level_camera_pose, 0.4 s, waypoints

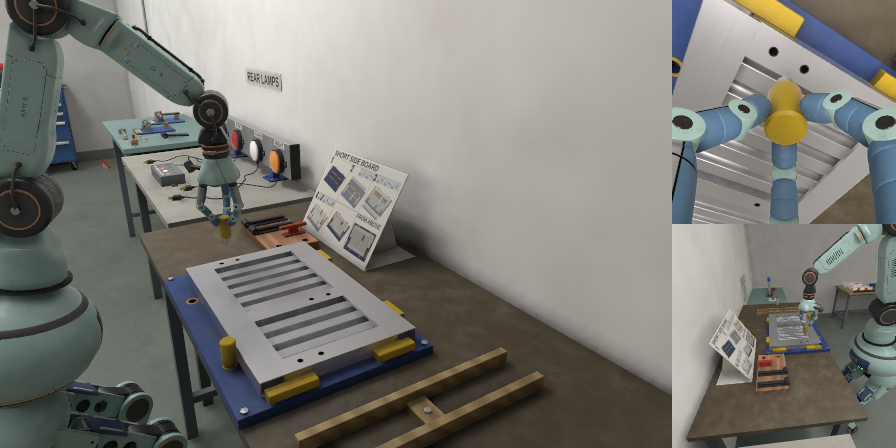R -266 409 1082, 1 100 1, 87 -1 50, 22, tips 0 -18 147, 17 10 146, -16 10 147. Base. Camera 1347, -1 37 93, 100 1 0
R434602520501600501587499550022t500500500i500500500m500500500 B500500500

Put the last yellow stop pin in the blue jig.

R422600495500600500587500550008t500514494i484490491m517490491
